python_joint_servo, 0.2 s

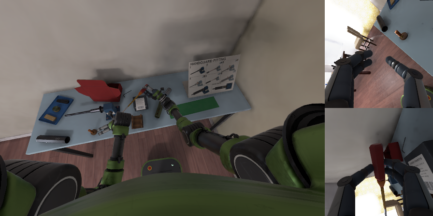R joints -13 20 42 147 -67 37, 668 58 211, 62 76 -18, -16 -10 -98, 19, tips 0 -18 144, 12 18 146, -12 18 146. L joints -11 -15 119 -29 -93 122, 369 335 227, -11 87 -47, 51 -36 -78, 30, tips 0 24 145, 12 -23 147, -12 -23 147. Torso joints 835. Base. Camera 98 -7 961, 47 -6 -88, -12 -99 0
right.servo_j([-0.229, 0.349, 0.727, 2.566, -1.170, 0.648])
right.gripper.move(0.019)
right.move_thumb(0.000, -0.018, 0.144)
right.move_index(0.012, 0.018, 0.146)
right.move_middle(-0.012, 0.018, 0.146)
left.servo_j([-0.200, -0.261, 2.070, -0.499, -1.627, 2.134])
left.gripper.move(0.030)
left.move_thumb(0.000, 0.024, 0.145)
left.move_index(0.012, -0.023, 0.147)
left.move_middle(-0.012, -0.023, 0.147)
torso.move(0.835)
base.move(0.000, 0.000, 0.000)

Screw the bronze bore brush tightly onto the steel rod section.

right.servo_j([-0.229, 0.348, 0.729, 2.569, -1.168, 0.652])
right.gripper.move(0.004)
right.move_thumb(0.000, 0.008, 0.133)
right.move_index(0.012, -0.007, 0.134)
right.move_middle(-0.012, -0.008, 0.133)
left.servo_j([-0.017, -0.245, 2.083, -0.394, -1.561, 2.146])
left.move_thumb(0.000, 0.024, 0.146)
left.move_index(0.012, -0.022, 0.147)
